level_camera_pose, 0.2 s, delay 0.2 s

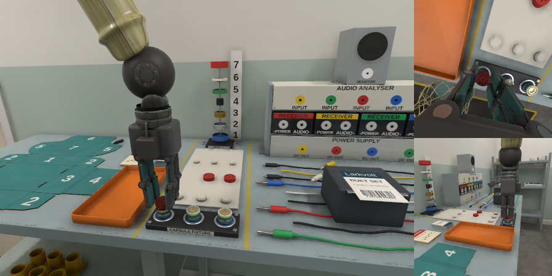R -96 255 424, 1 100 -1, 98 -1 -17, 28. Base. Camera 316, -1 31 95, 100 3 0
R476564356501600499598499483028 B500500500

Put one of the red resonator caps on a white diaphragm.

R476566355501600499598499483026
